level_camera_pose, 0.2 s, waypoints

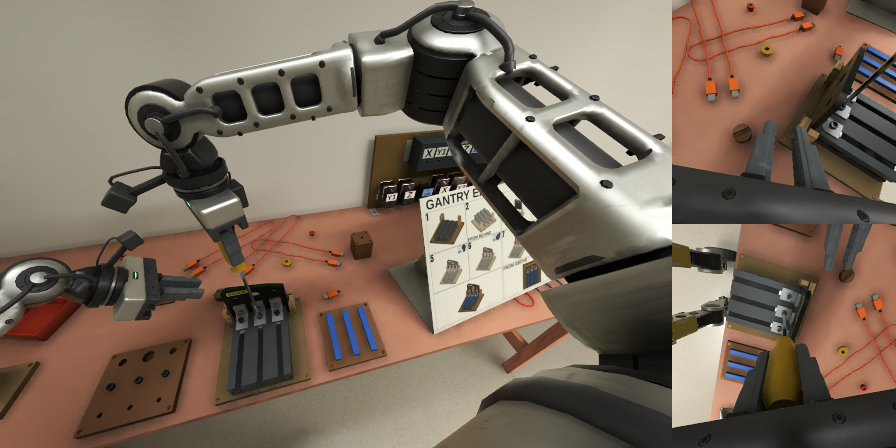R -172 273 253, 0 100 -2, -69 2 73, 25. L -297 408 273, 58 70 42, 58 1 -81, 18. Base. Camera 539, 0 64 77, 100 0 0
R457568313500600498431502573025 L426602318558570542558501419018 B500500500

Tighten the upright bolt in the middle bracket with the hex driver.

R457567314500600500423500563015
